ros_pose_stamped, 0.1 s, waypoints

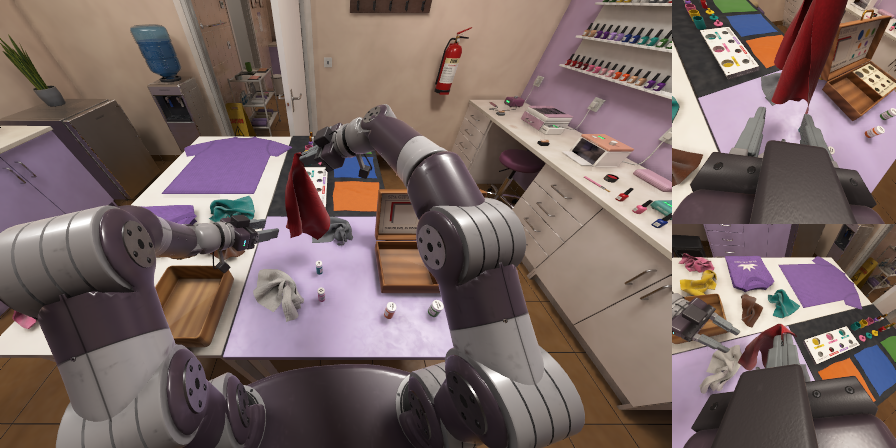R 561 37 1242, 48 70 -53, 87 -33 37, 2. L 494 169 1056, 62 -60 -50, -69 -72 1, 51. Base. Camera 23 -4 1536, 70 -4 -71, -6 -100 0
right_pose: {position: {x: 0.5609, y: 0.0372, z: 1.2423}, orientation: {x: -0.665, y: -0.567, z: -0.469, w: 0.125}}
right_gripper: {position: 0.0018}
left_pose: {position: {x: 0.4937, y: 0.1685, z: 1.0561}, orientation: {x: 0.805, y: -0.322, z: 0.461, w: 0.188}}
left_gripper: {position: 0.0506}
base: {forward: 0.0000, left: 0.0000, turn_left: 0.000}

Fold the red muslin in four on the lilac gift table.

right_pose: {position: {x: 0.5613, y: 0.0374, z: 1.2424}, orientation: {x: -0.670, y: -0.562, z: -0.469, w: 0.127}}
right_gripper: {position: 0.0027}
left_pose: {position: {x: 0.4937, y: 0.1685, z: 1.0561}, orientation: {x: 0.804, y: -0.319, z: 0.465, w: 0.188}}
base: {forward: 0.0003, left: 0.0009, turn_left: 0.000}
